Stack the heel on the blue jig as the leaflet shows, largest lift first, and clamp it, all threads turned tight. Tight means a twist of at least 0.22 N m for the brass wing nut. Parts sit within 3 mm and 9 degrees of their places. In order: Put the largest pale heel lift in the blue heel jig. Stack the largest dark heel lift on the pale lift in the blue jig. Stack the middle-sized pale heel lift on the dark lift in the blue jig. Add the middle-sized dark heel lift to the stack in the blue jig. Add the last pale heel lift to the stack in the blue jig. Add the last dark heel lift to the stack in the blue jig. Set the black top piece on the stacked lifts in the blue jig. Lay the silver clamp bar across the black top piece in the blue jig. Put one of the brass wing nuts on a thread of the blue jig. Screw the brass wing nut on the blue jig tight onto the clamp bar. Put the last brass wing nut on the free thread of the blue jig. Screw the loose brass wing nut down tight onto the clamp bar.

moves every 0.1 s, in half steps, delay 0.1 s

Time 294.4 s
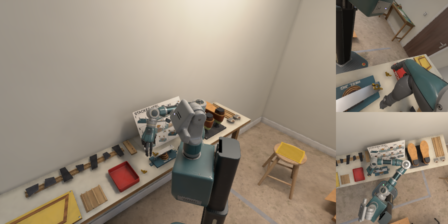C532 R473700461500600500478500402095t515491624i524598627m506602625r490540567l479539560e550657515

R465548425t500511500m500489500e427524509
R463558425500498500500t500511500i500495499m500488500
R468564436t500511500i500490500m500488500
R479566452t500510500i500489500m500488500
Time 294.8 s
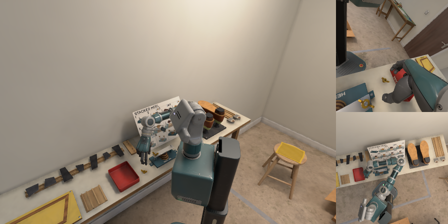C532 R466709448501600500479500402068t515506625i523591626m506587625r490540567l479539560e535662517

R491552473t500509500i500489500m500488500
R497536488t500509500i500489500m500495500
R502518496t500508500i500495500m500495500
Rt500503500i500494500
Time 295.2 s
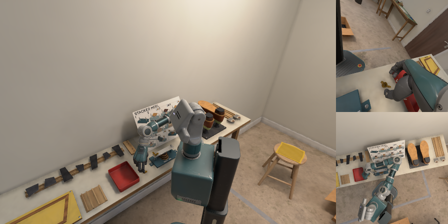C532 R463720442501600499479500402042t515518625i523576626m506573625r490540567l479539560e528667516

Ri500498500m500499500
Rt501506499i500494499m500496499r500500498l500500499
Rt500502500i500499500m500499500r500500499
Rt500501500
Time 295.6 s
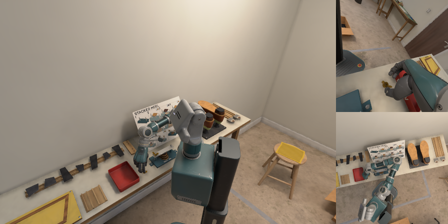C532 R463721442500600499479499402031t515524624i523570625m506569625r490540566l478539559e528667516

Rl501500500
Rm500501500
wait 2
R496516498
R494532499
R496540500
R500532500
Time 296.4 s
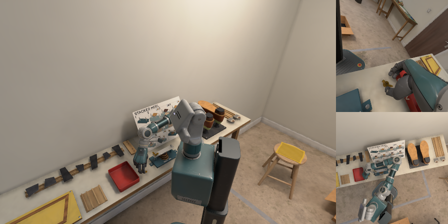C532 R462724442500600499479500402032t515523625i523570626m506570625r490540566l479539559e527668516

R504522497
R502514496
hold
hold
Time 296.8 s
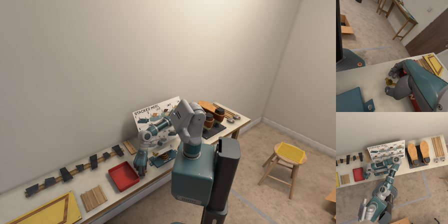C532 R462729442500600499479499402032t515523625i523570626m506570625r490540566l479539559e527670516

R501500498
hold
hold
R502502496
R502504496
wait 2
R501502498
R501498498t500500499
hold
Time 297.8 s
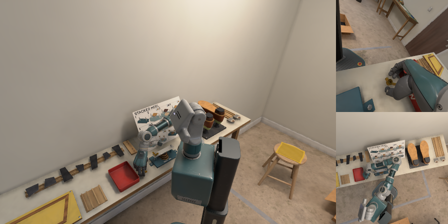C532 R462730442500600500479500402032t515523625i523570626m506570625r490540566l479539559e527670516

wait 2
Rt500500501
hold
Rt500503501i500494500m500495500
Rt500505500
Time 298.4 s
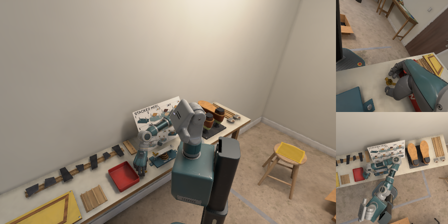C532 R462729442500600499479499402032t515523625i523570626m506570625r490540566l479539559e527670516

Rt500506500i500494500m500495500
Rt500506500i500494500m500495500
Rt500505500i500494500m500495500
Rt500505500i500494500m500495500
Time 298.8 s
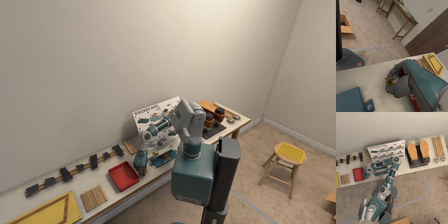C532 R462729442500600499479499402018t515530625i523562626m506563625r490540566l479539559e527670516

Rt500505500i500493500m500495500
Rt500500499i500498500m500495500
Rt500500499i500499499m500495500
Rt501508498i499495498m500498499
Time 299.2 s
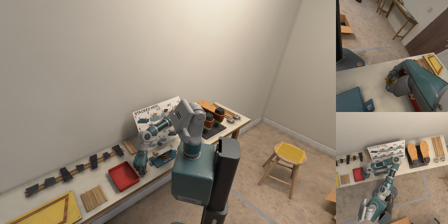C532 R462729442500600499479499402012t515531625i524558626m506558626r490540566l479539559e527670516

Rt501517495i499491497m500497497r500500498l500500498
Rt502520494i498490497m500496496r500500497
R502492496t502518495i498490497m500494497l501500497
R502478496t503516495m500493497r500500497
